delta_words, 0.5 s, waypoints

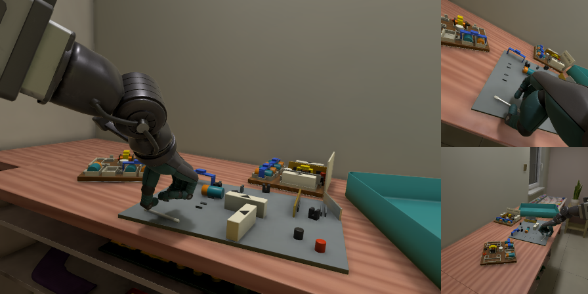R -102 211 501, -19 97 12, 52 0 85, 2, tips 18 33 104, 19 63 104, 6 37 87, -9 31 78, -19 32 70. Base. Camera 244, 1 18 98, 100 -6 0

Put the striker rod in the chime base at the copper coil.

R down 17 away 6 tipnear 1 open 1t500500500i500500500m500500500r500500499l501500500 B500500500
